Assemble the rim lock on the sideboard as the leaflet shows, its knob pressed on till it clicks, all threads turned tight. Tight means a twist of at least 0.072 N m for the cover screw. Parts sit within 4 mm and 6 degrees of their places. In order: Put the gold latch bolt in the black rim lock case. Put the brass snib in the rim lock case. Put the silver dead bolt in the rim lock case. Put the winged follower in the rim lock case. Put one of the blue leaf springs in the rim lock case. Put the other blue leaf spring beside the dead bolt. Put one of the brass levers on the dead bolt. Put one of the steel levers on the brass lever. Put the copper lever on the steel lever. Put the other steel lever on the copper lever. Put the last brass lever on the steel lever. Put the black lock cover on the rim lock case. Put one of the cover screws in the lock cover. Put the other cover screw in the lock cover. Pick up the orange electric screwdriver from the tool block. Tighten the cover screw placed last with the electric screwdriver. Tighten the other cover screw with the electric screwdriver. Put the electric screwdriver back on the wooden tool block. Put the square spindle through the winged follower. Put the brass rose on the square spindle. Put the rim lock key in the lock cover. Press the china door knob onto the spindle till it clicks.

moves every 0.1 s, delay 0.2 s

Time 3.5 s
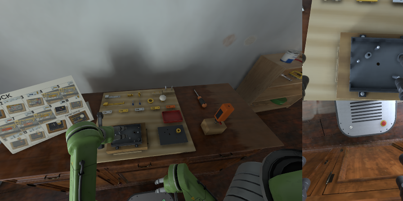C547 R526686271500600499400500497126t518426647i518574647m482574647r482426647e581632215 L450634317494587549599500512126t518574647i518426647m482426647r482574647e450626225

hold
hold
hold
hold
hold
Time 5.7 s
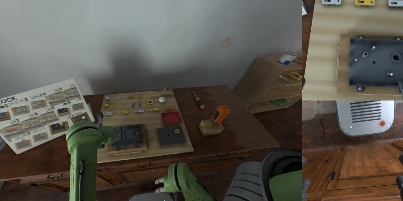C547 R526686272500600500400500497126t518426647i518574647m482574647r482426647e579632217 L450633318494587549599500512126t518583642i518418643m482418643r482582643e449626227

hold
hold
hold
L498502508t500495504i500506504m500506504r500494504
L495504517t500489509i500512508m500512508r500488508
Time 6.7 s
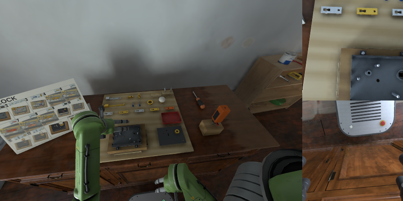C547 R526686272500600500400500497126t518426647i518574647m482574647r482426647e579632217 L447636331494587549599500512126t518590635i518410637m482410637r482590637e450627237

L487512550t500496502i500509504m500509504r500491504
L487512550501499501500t500500501i500497499m500497499r500503499
L488513550t500502500i500496498m500496498r500504498
L488513549
L488514549502499500500t500501499
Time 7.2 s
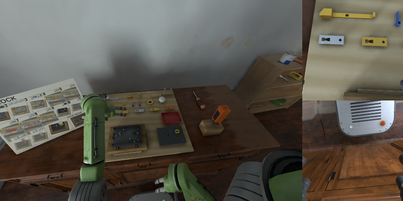C547 R526685272500600500400500497126t518426647i518574647m482574647r482426647e579632217 L440642357493587548599500514126t518584640i518418642m482418642r482582642e449627259

L488514549
L488515548
L489513544
L491512539
L493508529
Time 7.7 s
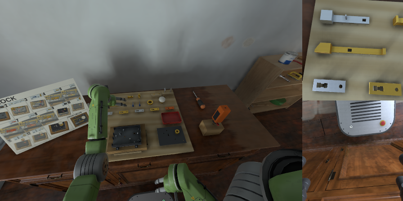C547 R526685272500600500400500497126t518426647i518574647m482574647r482426647e579632217 L434650382493587548599500515126t518586639i518414639m482414639r482586639e446623279

L495505519
L498502509
hold
L500499499
hold
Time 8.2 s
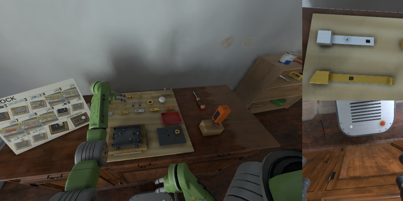C547 R526685272500600500400500497126t518426647i518574647m482574647r482426647e579631216 L432654394493587549599500514126t518586639i518414639m482414639r482586639e444619289

hold
hold
L500507499500499500500
L500513499
L500516498
L500513498
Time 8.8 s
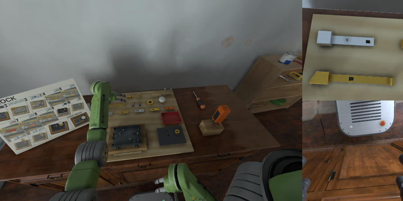C547 R526685272500600500400500497126t518426647i518574647m482574647r482426647e579632216 L432655394492587549599500515126t518586639i518414639m482414639r482586639e444619289

L500508499
hold
hold
hold
hold
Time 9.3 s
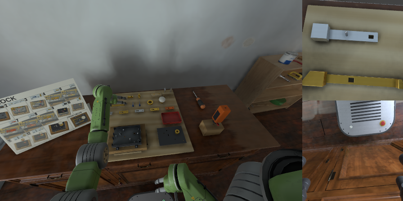C547 R526685272500600500400500497126t518426647i518574647m482574647r482426647e579632216 L432661394492587549599500515126t518586639i518414639m482414639r482586639e444621288

L500499498
hold
L500498498
hold
L500499499
hold
Lt500497502i500503502m500503502r500497502
Lt500492505i500508505m500508505r500492505
Lt500488507i500512507m500512507r500488507
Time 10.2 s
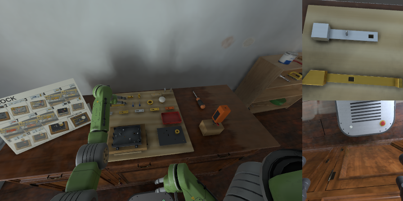C547 R526685272500600500400500497126t518426647i518574647m482574647r482426647e579632216 L432660394492587549599500515126t518586639i518414639m482414639r482586639e444621288

Lt500490506i500512506m500512506r500488506
Lt500492503i500510503m500499499r500501499
Lt500494501i500503501
Lt500501499i500502501m500503502r500497502
Lt500499500i500514504m500517507r500483507
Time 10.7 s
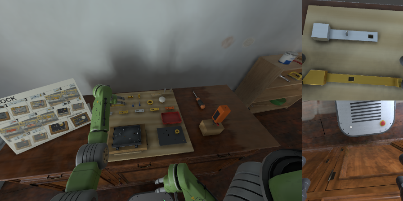C547 R526685272500600500400500497126t518426647i518574647m482574647r482426647e579632217 L432660394492587549599500515126t518573647i518428646m482419643r482581643e444621288

Lt500486504i500536506m500537510r500463510
Lt500470505i500554500m500557507r500443507
Lt500470503i500549495m500561506r500439506
Lr500439506
Lt500525495i500451497m500512503r500488503
